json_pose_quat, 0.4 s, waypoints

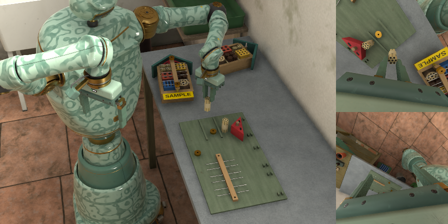R 440 -261 456, -1 0 -100, -96 -26 1, 110. L 355 298 133, 1 1 -100, -100 -3 -1, 24. Base. Camera 1196 -760 1262, -53 52 -67, 71 70 -2
{"right": {"position": [0.440, -0.261, 0.456], "rotation": [0.001, 0.795, -0.606, -0.003], "gripper": 0.110}, "left": {"position": [0.355, 0.298, 0.133], "rotation": [0.005, -0.719, 0.695, 0.000], "gripper": 0.024}, "base": [0.000, 0.000, 0.000]}

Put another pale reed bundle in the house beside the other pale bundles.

{"left": {"position": [0.332, 0.345, 0.192], "rotation": [0.003, -0.719, 0.695, 0.001], "gripper": 0.020}}
